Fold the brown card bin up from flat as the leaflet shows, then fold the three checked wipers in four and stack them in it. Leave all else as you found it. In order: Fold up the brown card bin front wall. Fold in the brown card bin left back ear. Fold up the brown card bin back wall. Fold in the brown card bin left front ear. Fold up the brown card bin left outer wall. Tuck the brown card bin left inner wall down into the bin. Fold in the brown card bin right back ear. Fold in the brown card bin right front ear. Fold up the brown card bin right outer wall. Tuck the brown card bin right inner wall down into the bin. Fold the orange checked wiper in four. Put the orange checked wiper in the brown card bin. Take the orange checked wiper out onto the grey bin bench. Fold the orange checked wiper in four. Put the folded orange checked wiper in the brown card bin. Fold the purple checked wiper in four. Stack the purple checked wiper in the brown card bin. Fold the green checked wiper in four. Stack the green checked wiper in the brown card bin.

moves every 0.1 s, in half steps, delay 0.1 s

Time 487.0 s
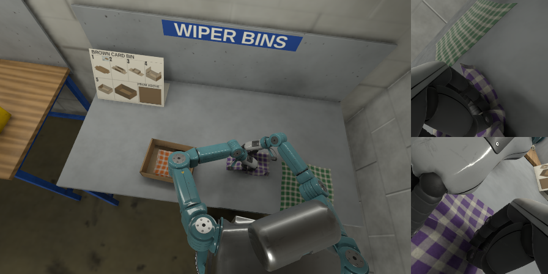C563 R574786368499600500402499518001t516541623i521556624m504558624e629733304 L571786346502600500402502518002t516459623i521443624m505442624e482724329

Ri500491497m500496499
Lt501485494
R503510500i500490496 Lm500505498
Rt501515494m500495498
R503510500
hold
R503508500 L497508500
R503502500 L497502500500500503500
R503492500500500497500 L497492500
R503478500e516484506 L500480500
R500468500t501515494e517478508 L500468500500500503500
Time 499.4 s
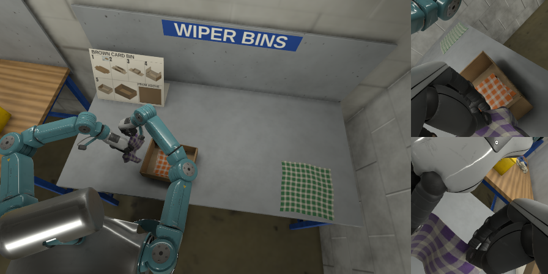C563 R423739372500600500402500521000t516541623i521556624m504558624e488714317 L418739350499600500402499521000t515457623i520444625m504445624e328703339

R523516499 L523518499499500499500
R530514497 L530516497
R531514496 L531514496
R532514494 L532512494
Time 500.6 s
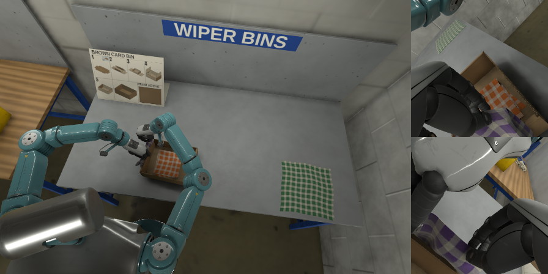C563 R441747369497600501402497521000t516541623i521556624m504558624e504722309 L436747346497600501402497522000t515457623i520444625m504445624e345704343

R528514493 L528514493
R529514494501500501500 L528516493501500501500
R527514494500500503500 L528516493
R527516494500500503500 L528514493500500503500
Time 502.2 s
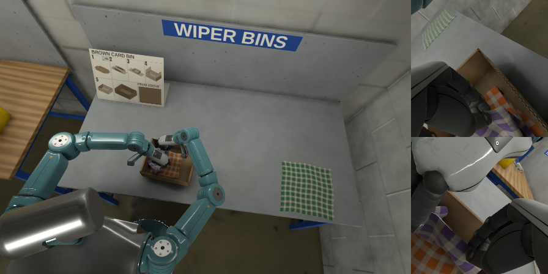C563 R463764364490599502403490521000t516541623i521556624m504558624e517732296 L457764342490599502403490522000t515457623i520444625m504445624e369710342

R521524495500500503500 L521524495
R522524496500500503500 L521524495503500503500
R522524496500500503500 L522524496503500503500
R522522496502500504500 L522522496500500503500
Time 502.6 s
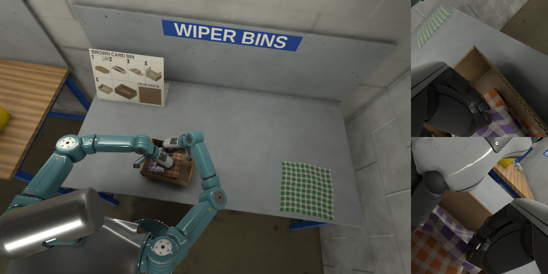C563 R467769363488599502403488521000t516542623i522556624m504558624e519735293 L462769341488599503403487521000t515457623i520444625m504445624e375713341

R524522495 L524522495
R524520495 L524520495501500501500
R524520495 L524518495
R524520495 L525518493
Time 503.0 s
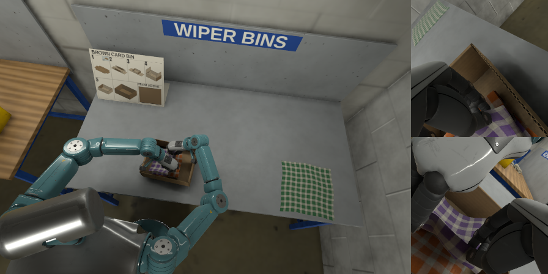C563 R472774362486599503403486521000t516542623i522556624m504558624e520736290 L467774339486599503403486521000t515457623i520444625m504445624e381715338

R527518494 L525520493
R525518496 L524518495
R520516496 L520514496
R514512496 L514512496
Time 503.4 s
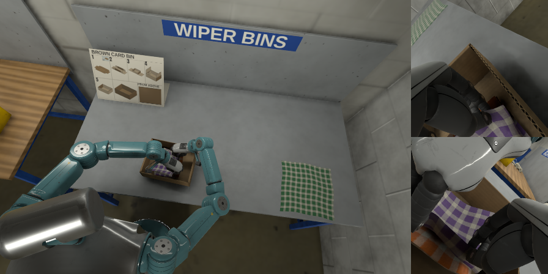C563 R478778361486599503403486521000t516542623i522556624m504558624e522737288 L472778338486599503403486521000t515457623i520444625m504445624e386717335

R507506498
hold
hold
hold
hold
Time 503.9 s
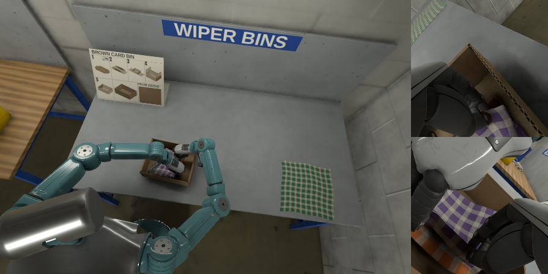C563 R479779360487599503403486521000t516542623i522556624m504558624e522737288 L474779338486599503403486521000t515457623i521444625m504445624e387718335

Lt502487495i500511496m500503498
Lt502491496i501508497m500502499
Rt501514494 Lt502492497
Rt500508497i499493498m500497500 Lt501496499i500505499m500501500
R500498500t499499500i499499500m500499501 Lt500503501i499500500m500498501
Rt499494502i500502501m500501501 Lt500507501i500497500m500497501
Rt499494502i500503501 Lt500507501i500497500m500496501
Rt499494501 Lt500506501m500498500
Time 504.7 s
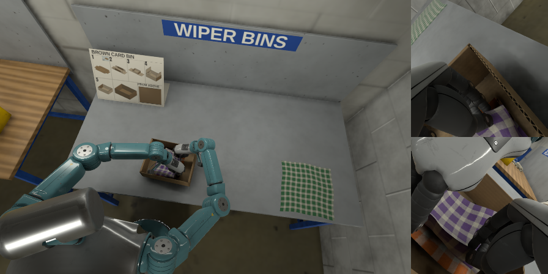C563 R479779361487599503403486521005t515537624i521557625m504558625e522737288 L474779338486599503403486521005t515463624i521443625m504442625e387718335

Rt500495500i500504500m500503500 Lt500505500i500496500m500496500
L500498500t500503500i500497500
R500498500i500503500m500503500 L500496500t500503500i500496500m500496500
R500494500t500496500i500504500m500504500 L500494500t500504500i500496500m500496500
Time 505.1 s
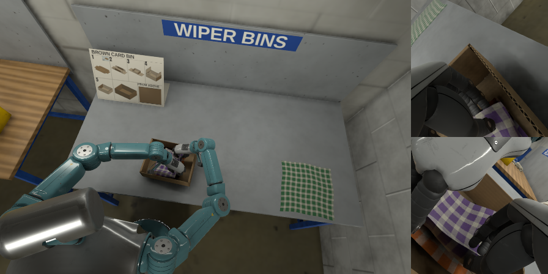C563 R479778360487599503403486521013t515533624i521561625m504561625e522737288 L474778338486599503403486521014t515467624i521439625m504438625e387718335

R500486500i500504500 L503486500t500504500i500496500m500496500
R501466499t500495500i500505500m500505500 L503466500t500505500i500496500m500496500
R503444500i500503500m500503500 L501444499499500499500i500497500m500497500
R500424500500500494500t500495500i500505500m500505500 L496424502498500493500t500505500i500496500m500496500e482460516
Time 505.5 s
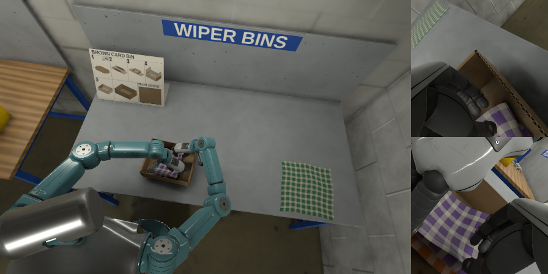C563 R479771360487599503403486521023t515528624i521566625m504566625e523735289 L474771338487599503403487521023t515472624i521434625m504434625e387714336

R497420500498504490500t500497500i500503500m500503500 L490420502498498490500e471460520
R499438499497510492500t500496500i500504500m500504500 L480438504498490490500t500504500i500497500m500497500e460472520
R503458497498518496500e519478493 L473460506498482490500i500497500m500498500e450482520
R508472494500526497500 L458474511500474492500m500498500
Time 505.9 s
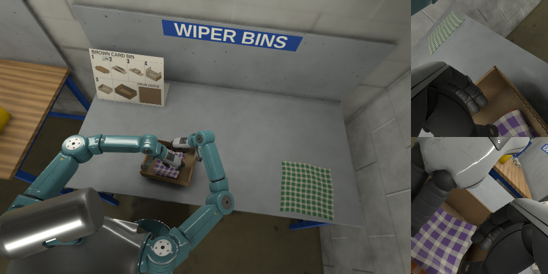C563 R479758360493600502404492529031t515524624i521570625m504570625e527729290 L471758339494600501401494515031t515476624i521430625m504430625e378707340

R515480489500532500500t500498500i500501500m500501500 L441482511498468493500
R519488485500534503500i500501500 L428486514498466493500
R523490483501534501500i500501500m500501500 L424490515500466494500t500501500i500499500m500499500
R522492482500534500500 L426492514500466494500
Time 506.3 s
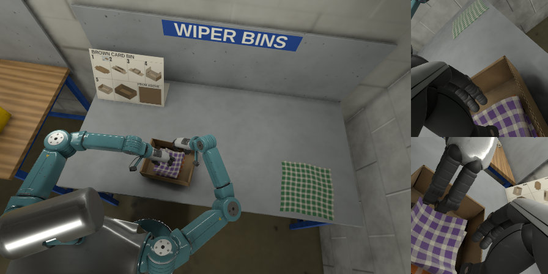C563 R483754357493600505414492551033t515522624i521571625m504571625e533728281 L456754342500600501401500490033t515477624i521429625m504429625e360705344

R516494482499534501500i500501500m500501500 L435494512500466494500t501502500m500499500
R512498484500534503500 L448498510500466494500e446496497
R508500485501536501500 L461500508500466497500
R503500484500536500500 L468500506501466499500
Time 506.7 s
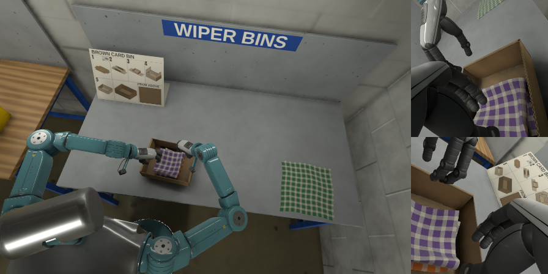C563 R486753354494600507431491572034t515522624i521572625m504572625e538727273 L445753344504600501406504465035t515478624i521428625m504428625e347705343

R502500483497534500500 L472500504500466500500
R502500483499534501500 L472500504500464500500
R503500481500534500500t501499500m500501500 L473500506500464500500i500499500
R502500480499534499500 L475500504500466500500
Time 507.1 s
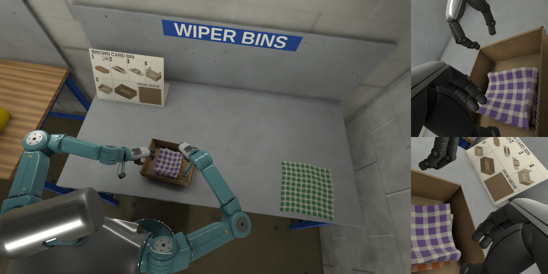C563 R487753350496600508452491587035t515522624i521572625m504572625e540727268 L438753345504600503419505441035t515479624i521428625m504428625e344706343

R499502480499534499500 L478500504500466500500
R498502479497534500500 L478502504501466499500
R499500477499534501500t500499500i500501500 L480502504501466499500m500499500e507498501
R499500477500534500500 L482500502501466501500
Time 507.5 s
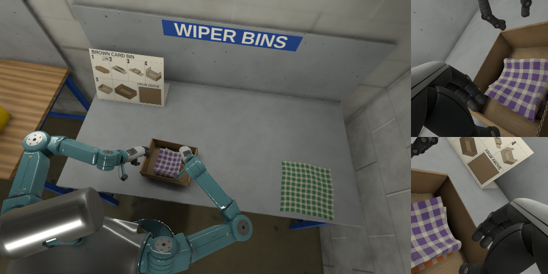C563 R487754345498600508476492597036t515521624i521572625m504573625e541727266 L433754346504600504437506423036t515479624i521427625m504428625e344707343

R497500476499534499500 L485498502501466501500
R496500475499534499500 L487500502500466500500
R496502475500534500500 L487502502500466500500t500501500
R496502475500534500500 L490502502500466500500
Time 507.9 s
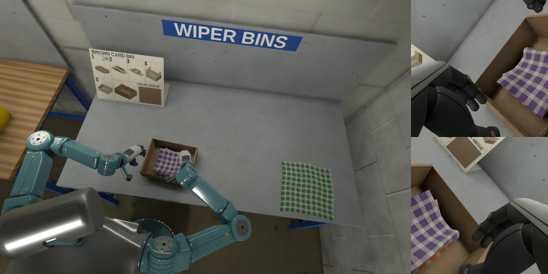C563 R486754340500600508501492600037t515521624i521573625m504573625e540729266 L430754346503600505459506409036t515479624i521427625m504427625e348708343

R495500476497532500500 L494500500501468499500
R496500480497526500500 L497500500503474500500
R496500486500518500500 L500500500501482501500
hold
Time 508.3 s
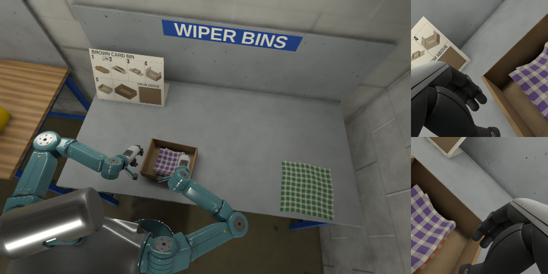C563 R485754336501600507521493598037t515521624i521573625m504573625e537732269 L429754347502600507477507403037t515479624i521427625m504427625e354709344

R500500497499502499500 L500500500500498500500
hold
R499500501500500500500
hold
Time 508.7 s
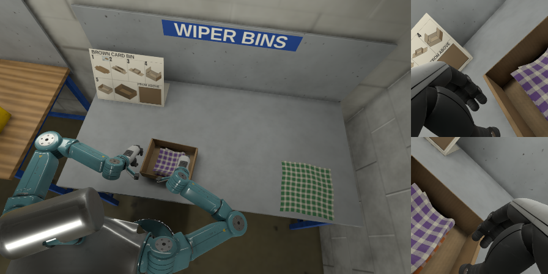C563 R485754335502600507522493597037t515521624i521573625m504573625e537732270 L429754347502600507478507403037t515479624i521427625m504427625e354709344

hold
hold
hold
R501500499
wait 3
B500498500
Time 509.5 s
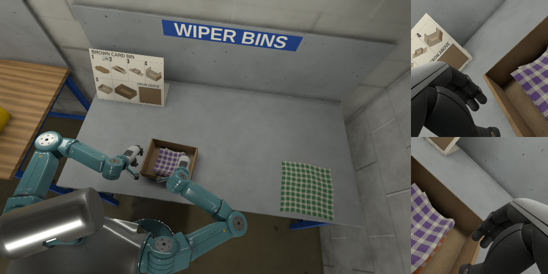C563 R485754335502600507522493597037t515521624i521573625m504573625e537732270 L429754347502600507478507403037t515479624i521427625m504427625e354709343

B501493500
R503500500 B501487500
B502481500
B503475500
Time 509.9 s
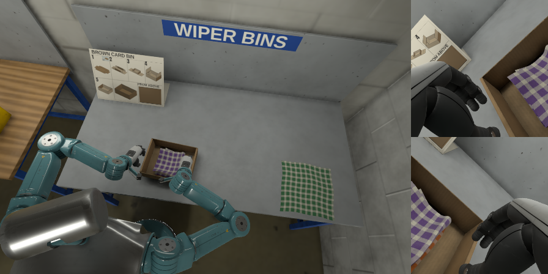C563 R491753335502600507522493597037t515521624i521573625m504573625e542732269 L435754346502600507478507403037t515479624i521427625m504427625e359709343

B503470500
B504465500
B504460500
B505455501
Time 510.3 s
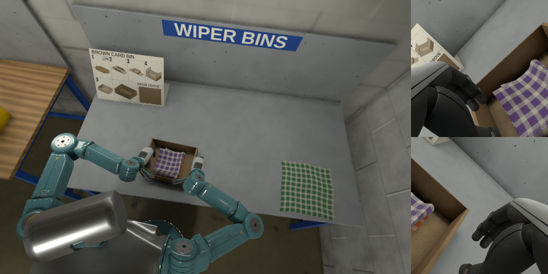C563 R506753333502600507522493597037t515521624i521573625m504573625e558732267 L450754344502600507478507403037t515479624i521427625m504427625e375709341

B505450501
B506446500
B506443500
B506439500
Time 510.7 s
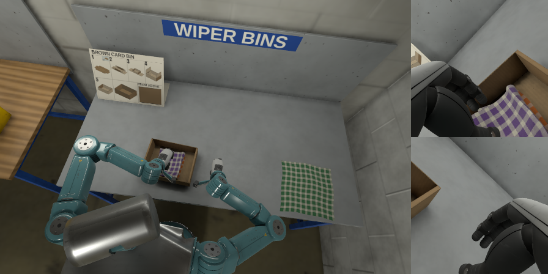C563 R530753331502600507522493597037t515521624i521573625m504573625e582732265 L474754342502600507478507403037t515479624i521427625m504427625e398709339

B507436500
B507434501
B507432501
B507431500
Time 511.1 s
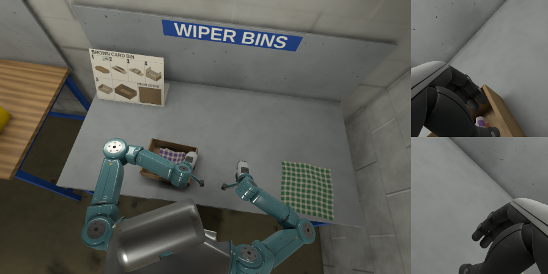C563 R559754328502600507521493597037t515521624i521573625m504573625e611732262 L503754339502600507479507403037t515479624i521427625m504427625e428709336

B507430500
B508429500
B508429501
B507430501
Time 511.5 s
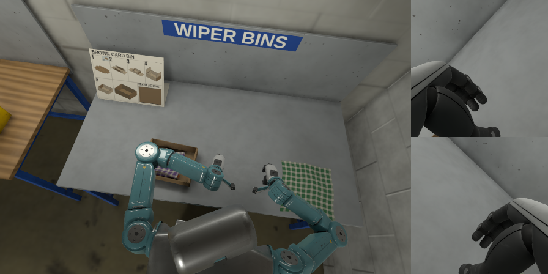C563 R591754325502600507521493597037t515521624i521573625m504573625e643732259 L535754336502600507479507403037t515479624i521427625m504427625e460709332

B507431500
B507432500
B507434500
B507437500
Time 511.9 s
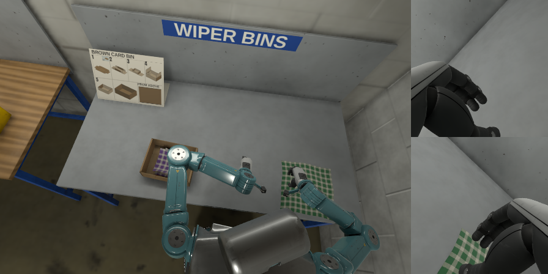C563 R622754322502600507521493597037t515521624i521573625m504573625e674732256 L566754333502600507479507403037t515479624i521427625m504427625e490709329

B506440500
B506443501
B506447501
B505451500
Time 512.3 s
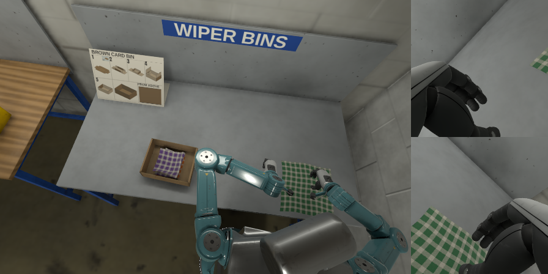C563 R648754319501600507521493597037t515521624i521573625m504573625e700732254 L592754330502600507479507403037t515479624i521427625m504427625e516709327

B505455500
B504460500
B503465500
B503471500
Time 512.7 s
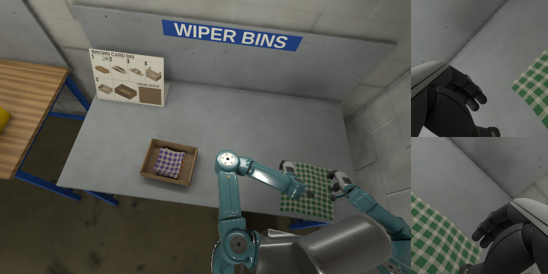C563 R666754317501600507521493597037t515521624i521573625m504573625e718732252 L610754328502600507479507403037t515479624i521427625m504427625e534709325

B503477500
B502482500
B501487500
B501494500
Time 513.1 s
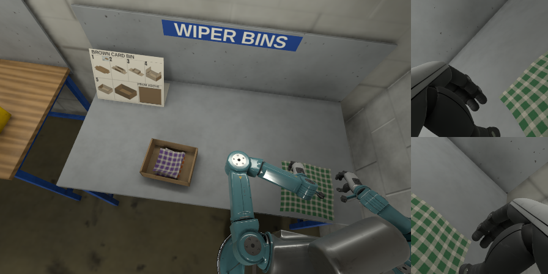C563 R675754317501600507521493597037t515521624i521573625m504573625e726732251 L619754327502600507479507403037t515479624i521427625m504427625e543709324

hold
hold
hold
hold
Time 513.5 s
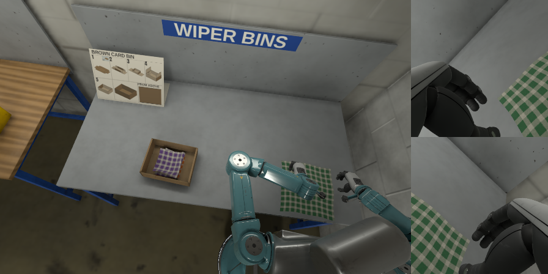C563 R675753317502600507521493597037t515521624i521573625m504573625e727732251 L618754328502600507479507403037t515479624i521427625m504427625e543709324

hold
hold
R503516497 L503516497
R510536492497500500500 L510536492497500500500
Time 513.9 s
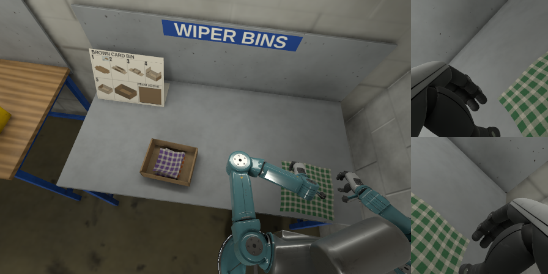C563 R675755317502600507521493597037t515521624i521573625m504573625e727733250 L619755327502600507479507403037t515479624i521427625m504427625e543710324

R515554489 L515554489496498502500
R515564489496498502500 L516564488496498502500
R515566489496498502500 L515566489
R514562491496498502500 L512562489497500500500e515528492
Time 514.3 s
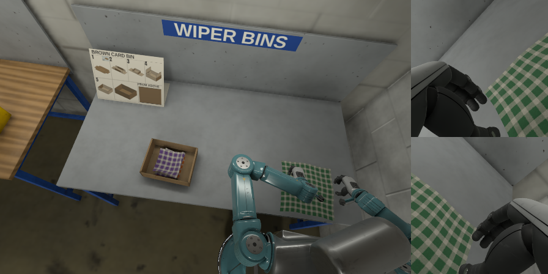C563 R678768314501600504520496598037t515521624i521573625m504573625e729734242 L622768325501600504480504402037t515479624i521427625m504427625e547718322

R511554491494498500500 L510554492494498500500
R508548494 L507548495
R504542498497500500500 L504542496497500500500
R501534499 L503534497497500500500
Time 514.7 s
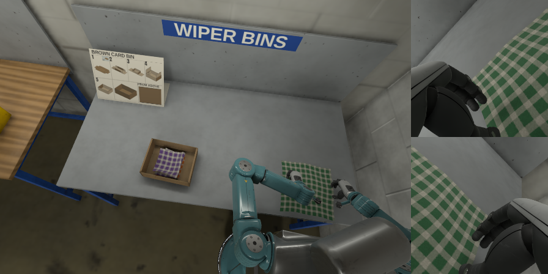C563 R680778313500600501519499598037t515521624i521573625m504573625e729736238 L624779324500600501481501402037t515479624i521427625m504427625e549723321

R500528500 L501528499
R500526500499498501500 L500524500
R500518500 L500518500
R500510500500500500500 L499512501
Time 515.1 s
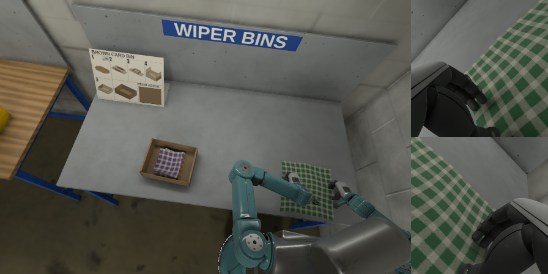C563 R680784313500600500519500598037t515521624i521573625m504573625e728738237 L624784323500600500481500402037t515479624i521427625m504427625e549726320

R500504500
hold
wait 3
R500502500 L500502500
R500504500 L500504500
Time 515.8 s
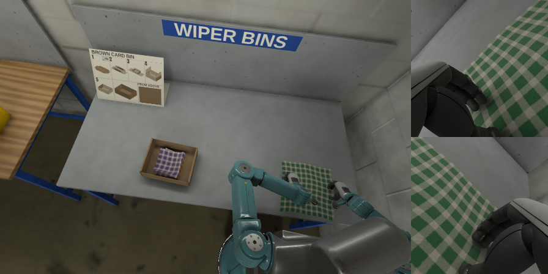C563 R680785313500600500519500598037t515521624i521573625m504573625e728738237 L624785324500600500481500402037t515479624i521427625m504427625e549727320

R500506500 L500506500
R500508500 L501508499
R500508500 L501508499
R500508500 L500508500
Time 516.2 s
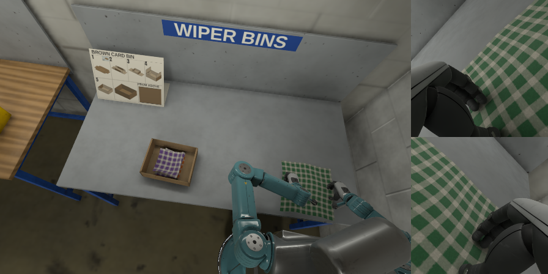C563 R680785313500600500519500598037t515521624i521573625m504573625e728738236 L624786324500600501481501402037t515479624i521427625m504427625e549727319

L500508500
hold
Lt500500501
Li500499501
Rm501501501 Lm501499501
Rt500500501
hold
Li500499500
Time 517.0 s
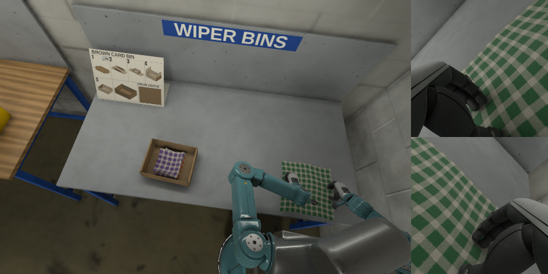C563 R680785313500600500519500598037t515521625i521573625m505573625e728738237 L624785324501600501481501402037t515479625i521427626m505427625e549727319

Rm500502501
Rt500503500i500499500m500499500 Lt501498500i500501500m499501500
R500508500t501508498i500496499m500498499 Li500502500m499502500
Rt501514497i500492499m500495499 L500506500m499500500
Rt502520494i499488497m500493498 Lt501490498i500506498m500503499
Rt502518495i499489497 Lt502482496i500511498m500505499
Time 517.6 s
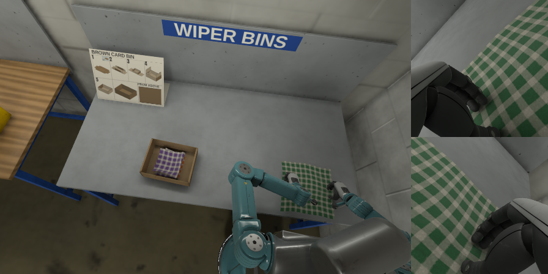C563 R680786313500600500519500598019t516532622i521566624m505568624e728739237 L624785324500600500481500402033t515477625i521430625m504429625e549727319

R501504499497500500500t501511497i500492498m500495499 L499506499t502479495i500513497m501506499
R501504499t500501501i500499501m500498501 L499506499t501486496m500505499
R500504500500500500500t499495503i500502502 Lt499511503i500493502m500498502
R500506500t499493503i500503502 L499506499t498516504i500489503
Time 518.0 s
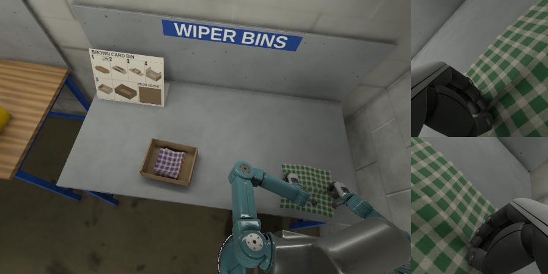C563 R680786313500600500519500598006t517540621i521559623m505563623e727739237 L624786324501600501481501402008t516461621i521440623m504435623e549727319

R500500500 L500500500t499516504i500487503m500495503
Rt499498501i500502501m500500501 Li500490502m500495502
R501502501m500499501 Lt500506501m500496501
Li500496500
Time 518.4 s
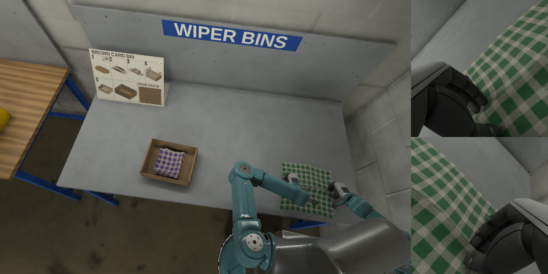C563 R680786313500600500519500598010t516536623i521560624m505563624e728738237 L624785324501600501481501402031t515476625i521428626m504431626e549727319

Rt500501500i501500500m500499500
Rt500500501 Li500499500
Rt500501500i500499500 Lt500502500i500499500m500497501
R500504500t501508498i500495499m500497500 L500506500i500501499m500497500
R500506500t502515494i499490497m500494498 L500508500
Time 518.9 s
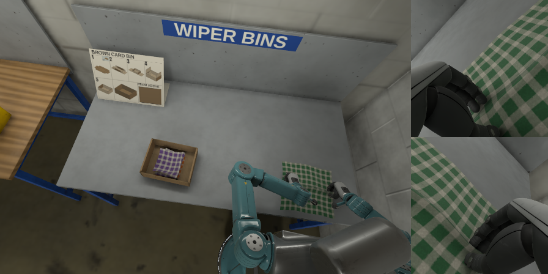C563 R680786313500600500519500598008t516538623i521559624m505562624e728738237 L624785324501600501481501402034t515477625i521427626m504430626e549727319

R500508500 Li500502499
Rt501511496i499493498m500496499 Lt500499500i500501500m499500500
Rt501510496 Lt501494499i500503500m500503500
Lt501489498i500506499m500504499
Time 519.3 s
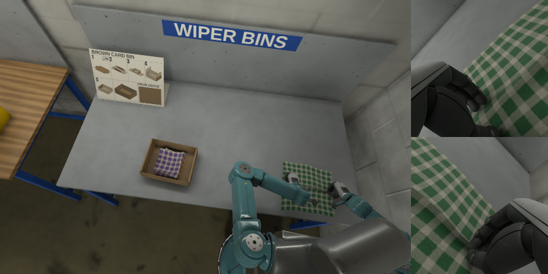C563 R680786313500600500519500598001t516542622i520556623m505558623e727739237 L624785324501600500481501402033t515477624i521429625m504429625e549727319

R501508499t501509497 Lt501486497i500507499m500505499
Rt501507498i500495499m500498500 Lt501491498
Rt501506498i500496499 L499508499t500497500i500502500m500502500
Rt500505499i500497499 Lt500502501i500500501
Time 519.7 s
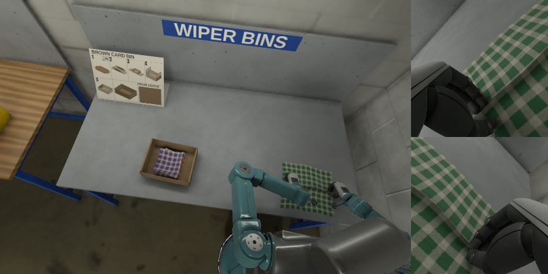C563 R680786313500600500519500598001t516541622i520556624m505558624e727739237 L624786324501600501481501402016t516465622i521435624m504434624e549728319

Rt500503499i500498499m500499500 Lt499511502i500494501m500496501
R501508499t500501500i500499500 L499508499t499509502i500496502m500497502
Rt500499501i500500501m500500501 Lt499509502i500495502
Ri500501501 Lt500503501i500500501m500501501
Rt500499501 Lt501496500i500502500
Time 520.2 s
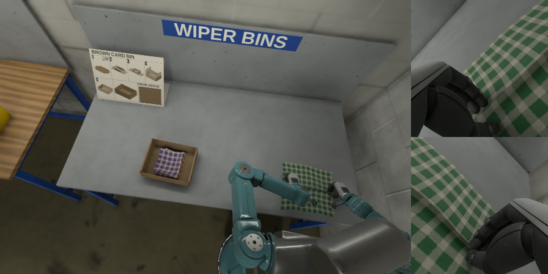C563 R680786313500600500519500598001t516540623i520556624m505558624e727739237 L624785324501600501481501402025t515473624i521433626m504432625e549727319

Rt500498501 L499508501t501489498i500506498m500503499
Lt501487497i500507498m500503499
R501508499t500497501 Lt501488497i500507498m500504499
Ri501502501 Lt501490497i500506498m500503499
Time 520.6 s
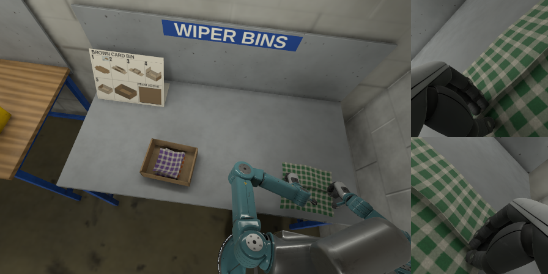C563 R680786313500600500519500598002t516540623i520556624m505558624e727739237 L624786324501600501481501402008t516461622i521440624m504436624e549728319

R501506499 L500506497t501494498i500504499m500503500
Lt500498500i500502500
R501508499 L500508500t500501501i500500501m500500501
L500508500t500503501
Lt500501500m500500501
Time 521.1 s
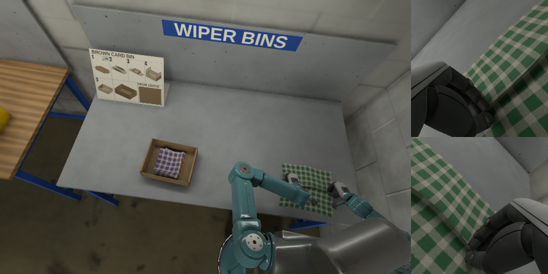C563 R680786313500600500519500598003t516539624i521557625m505558625e728738237 L624786324501600501481501402004t516460622i521442624m504439623e549728319

hold
Lt500497500i500501500
Rt499497501 Lt501491498i500505499m500502500
Rt499499500i500501500 Lt501487495i500508497m500504499
Rt500502500i500499500m500499500 Lt501487495
Rt500504499i500497499m500498500 Lt501488495i499509497m500504499
